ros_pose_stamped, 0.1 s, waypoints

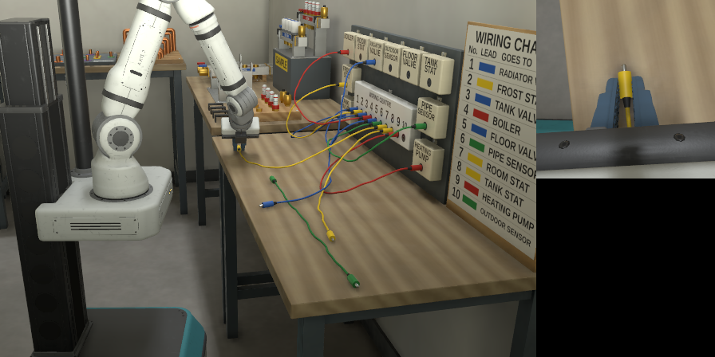R 368 270 17, -6 63 -77, 100 9 -1, 12. Base. Camera 417 -1463 526, 2 94 -33, 100 -2 0
pose: {position: {x: 0.3680, y: 0.2698, z: 0.0174}, orientation: {x: -0.636, y: -0.694, z: -0.225, w: 0.251}}
gripper: {position: 0.0125}
base: {forward: 0.0000, left: 0.0000, turn_left: 0.000}

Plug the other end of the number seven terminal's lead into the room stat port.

pose: {position: {x: 0.3722, y: 0.2711, z: 0.0578}, orientation: {x: -0.635, y: -0.694, z: -0.227, w: 0.252}}
gripper: {position: 0.0000}
base: {forward: 0.0006, left: 0.0000, turn_left: 0.000}
